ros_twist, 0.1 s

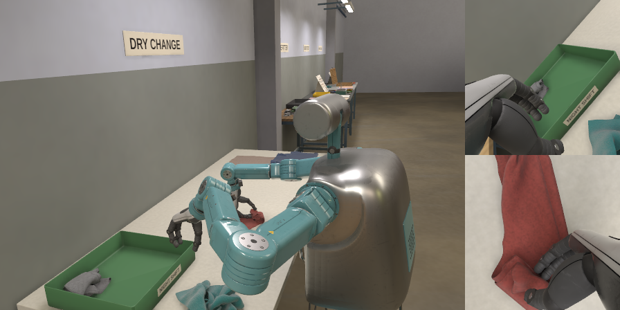R 546 -289 841, -64 -49 -59, 47 36 -80, 26, tips 15 26 124, 21 67 125, 4 67 126. L 417 336 1021, 8 0 -100, -100 0 -8, 43, tips 15 -18 124, 21 -75 125, 4 -76 126. Base. Camera -203 1063 1539, 51 -82 -26, -86 -51 -5

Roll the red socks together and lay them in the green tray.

right_twist: {linear: {x: 0.058, y: 0.048, z: 0.019}, angular: {x: 0.03, y: -0.05, z: -0.01}}
right_gripper: {position: 0.026}
right_thumb: {thumb_x: 0.000, thumb_y: 0.000, thumb_z: 0.000}
right_index: {index_x: 0.000, index_y: 0.000, index_z: 0.000}
right_middle: {middle_x: 0.000, middle_y: 0.000, middle_z: 0.000}
left_twist: {linear: {x: 0.000, y: 0.000, z: 0.000}, angular: {x: 0.00, y: 0.00, z: 0.00}}
left_gripper: {position: 0.043}
left_thumb: {thumb_x: 0.000, thumb_y: 0.000, thumb_z: 0.000}
left_index: {index_x: 0.000, index_y: 0.000, index_z: 0.000}
left_middle: {middle_x: 0.000, middle_y: 0.000, middle_z: 0.000}
cmd_vel: {linear: {x: 0.000, y: 0.000}, angular: {z: 0.00}}
